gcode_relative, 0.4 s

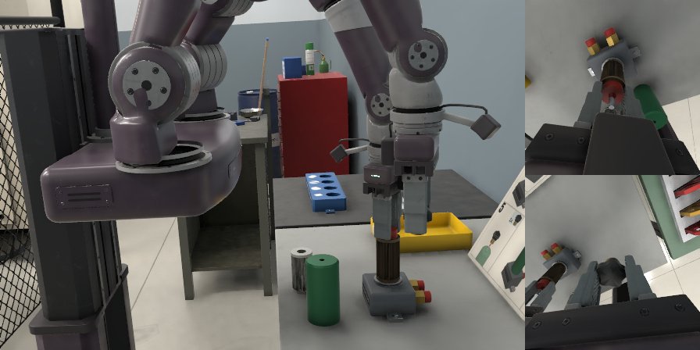R 406 -200 234, 1 0 -100, -34 -94 -1, 37. L 405 3 148, -1 1 -100, -58 -82 0, 31. Base. Camera 216 -947 496, -3 97 -24, 100 1 -6

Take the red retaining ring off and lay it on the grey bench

T1 G91 G1 X0.0 Y0.0 Z0.0 A0.0 B0.0 C0.0 S26.5
T2 G91 G1 X0.9 Y-0.7 Z19.7 A0.0 B0.0 C0.0 S20.1
